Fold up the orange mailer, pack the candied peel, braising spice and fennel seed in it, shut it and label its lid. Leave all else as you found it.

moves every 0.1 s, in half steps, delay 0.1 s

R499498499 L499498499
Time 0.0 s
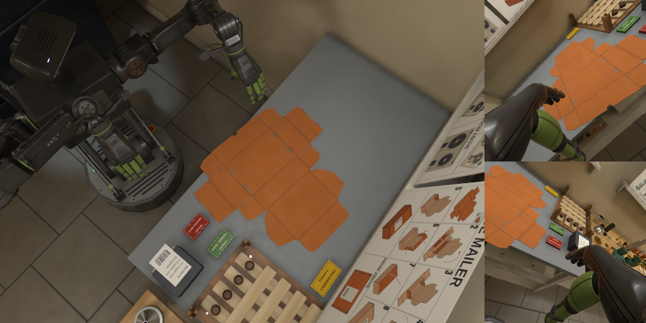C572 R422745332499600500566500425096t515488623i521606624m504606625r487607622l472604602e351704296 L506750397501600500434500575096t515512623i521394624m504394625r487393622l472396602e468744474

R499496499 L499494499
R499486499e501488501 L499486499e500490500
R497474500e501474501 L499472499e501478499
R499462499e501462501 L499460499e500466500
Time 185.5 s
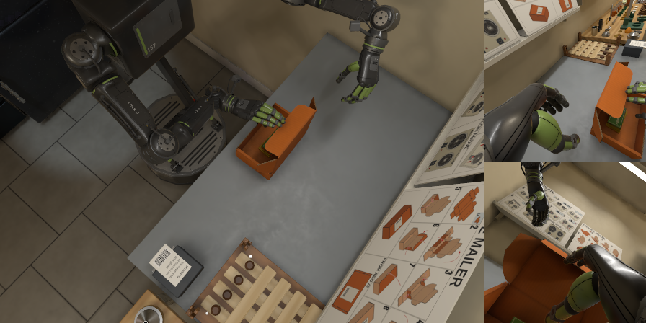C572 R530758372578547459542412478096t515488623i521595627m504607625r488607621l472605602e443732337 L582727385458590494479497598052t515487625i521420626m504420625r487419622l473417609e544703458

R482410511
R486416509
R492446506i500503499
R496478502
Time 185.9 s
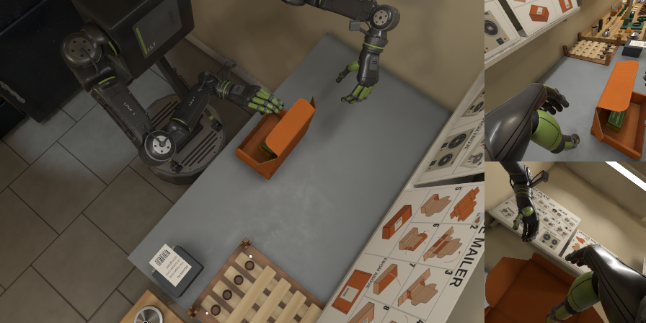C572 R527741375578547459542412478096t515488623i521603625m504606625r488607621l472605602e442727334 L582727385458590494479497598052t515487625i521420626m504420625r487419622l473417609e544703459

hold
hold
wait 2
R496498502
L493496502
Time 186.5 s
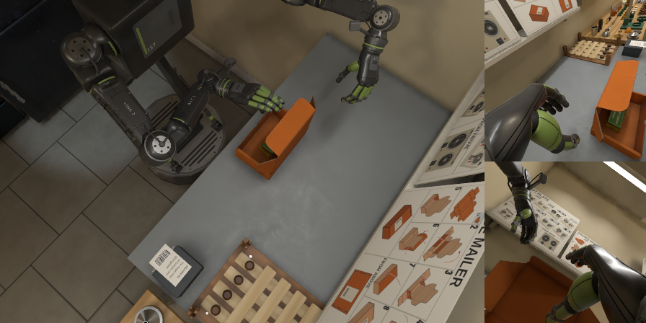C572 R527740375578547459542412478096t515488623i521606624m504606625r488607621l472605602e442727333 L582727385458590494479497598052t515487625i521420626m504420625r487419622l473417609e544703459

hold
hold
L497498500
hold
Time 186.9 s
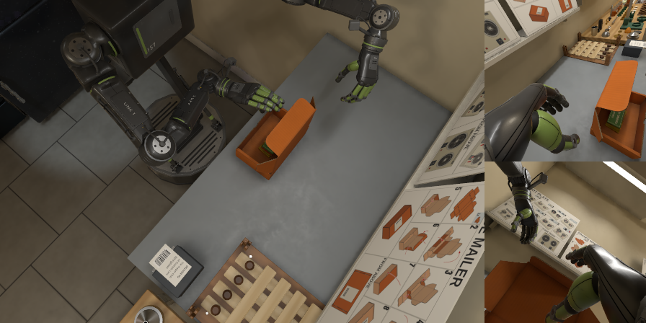C572 R527740375578547459542412478096t515488623i521606624m504606625r488607621l472605602e442727333 L582727385458590494479497598052t515487625i521420626m504420625r487419622l473417609e544703459

R491488486501500501500t500510501i500490501m500495500r500494500l500492504 L494496500495494493500t500512500i500488500m500488500r500489500l500489499
R478472464505498507500e473472465 L490494502491484483500t500516500i500484500m500484500r500484500l500486497
R469456445508498510500m500495500r500495500l500494503e456454447 L488494508487476475500l500490497
R464446435509498511500m500495500r500495500 L485494508483470471500
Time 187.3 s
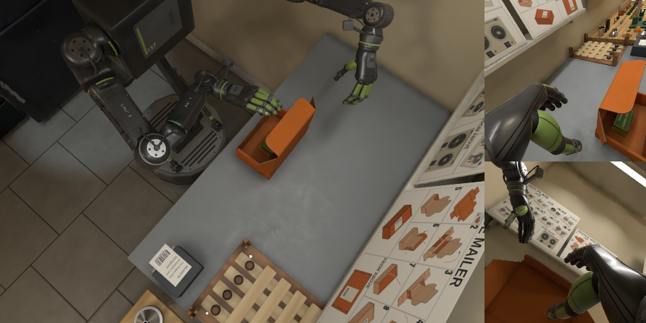C572 R525737370577551460545414477087t515497624i521596625m504601625r488601621l472598605e440724330 L582727385466593487471503596077t515499625i521407626m504407626r487406622l473406607e545706465

R458438421511498515500m500495500 L483494507480464466500
R460438404512498519500r500497500e405428436 L481494507478460461500
R470446392515496525500e397420444 L476494505475460459500
R487464386519496530500e402426460 L476504503477464463500
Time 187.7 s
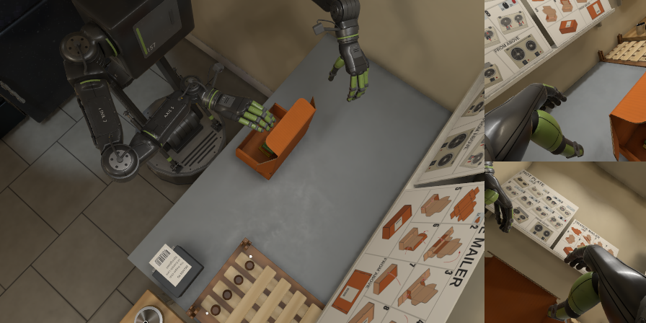C572 R517725352570563466556422470083t515498624i521596625m504596625r488597621l472597606e424711317 L581726386499595468450527582084t515503625i521404626m504404625r487403622l473406607e543712486

R505482381522496533500e418436475 L482524500481472470500
R523496378522496533500e450444487 L487548496488480481500
R542508379521496530500e486452498 L491574492
R546534401518496525500 L494592492500498497500
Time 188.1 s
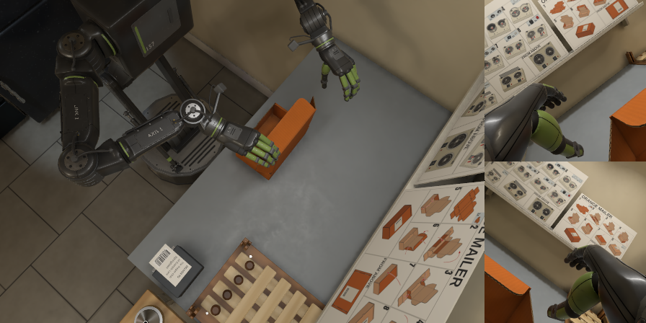C572 R519723327553582480573443463083t515498624i521596625m504596625r488597621l472597606e407697311 L579733386524588459442547567084t515503625i521404626m504404625r487403622l473406607e539717496

R533572449511498512500 L495594490
R518606489 L493578493
R510626507499500501500e525574509 L494542497
R508606510e520564510 L496508499
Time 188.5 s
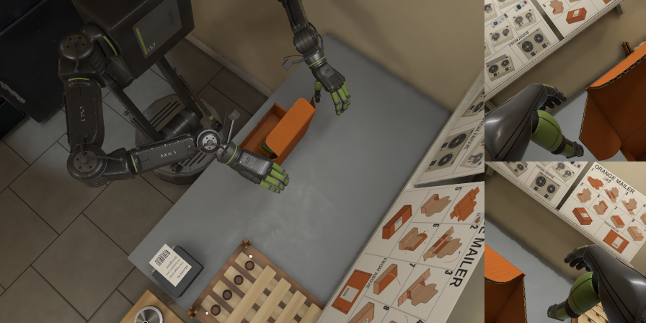C572 R526740317546588486578453460083t515498624i521596625m504596625r488597621l472597606e410700311 L578751384524588459443547567084t515503625i521404626m504404625r487403622l473406607e536727495

R502560507e515538508
Re506510503
hold
hold
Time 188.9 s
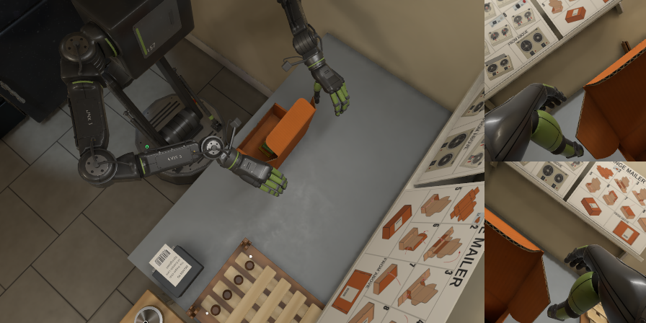C572 R527752318546588486578452460083t515498624i521596625m504596625r488597621l472597606e412708312 L578751383525588459443547567084t515503625i521404626m504404625r487403622l473406607e536728495

R499498501
hold
R499498501 L500498500
R499498501
hold
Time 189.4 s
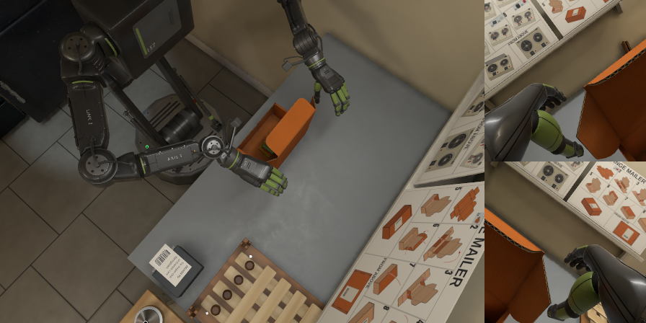C572 R527752319546588486579452460083t515498624i521596625m504596625r488597621l472597606e412708312 L579751383525588459443547567084t515503625i521404626m504404625r487403622l473406607e536728494

hold
R505498512 L487498494
R510498525500502503500 L474498487501498499500
R506498535495504506500 L464500486506496497500
R499498537492504506500 L460500491508496494500
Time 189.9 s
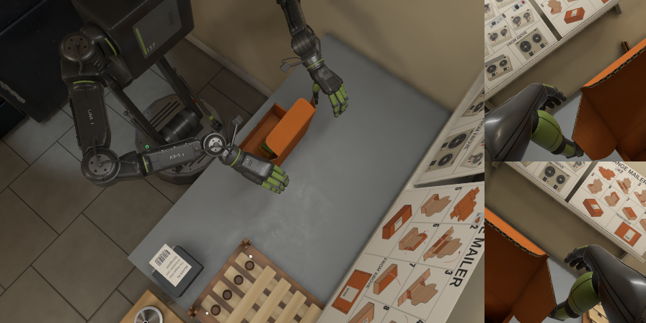C572 R528752321545588486579453460083t515498624i521596625m504596625r488597621l472597606e414708313 L576751382525588459442547567084t515503625i521404626m504404625r487403622l473406607e536729493

R499500537492504506500 L460498491510498492500
R503500538495502506500 L462498485508500497500
R512500538503492506500t502500500 L465498476504508504500
R519500536513482504500t502500501 L469500472499518513500t501499499
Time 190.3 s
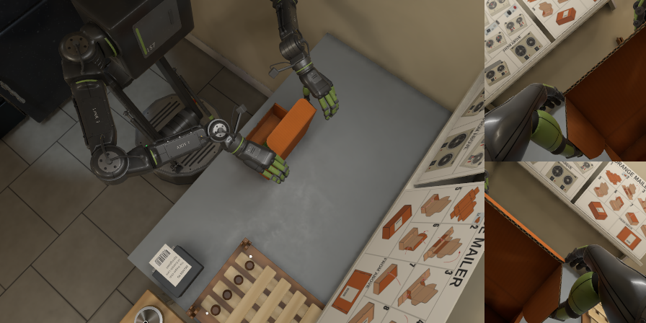C572 R528752329541589480580455460083t514498624i521596625m504596625r488597621l472597606e420709315 L569752380529589465443545568084t514503625i521404626m504404625r487403622l473406607e536731490

R519500530521476500500e501486499 L473500473495522520500
R515500525525474499500t502500501 L479498478493522526500
R512500516527480500500 L485496484493520526500t503499500
R509500511525486499500t503500500 L492496488494514524500
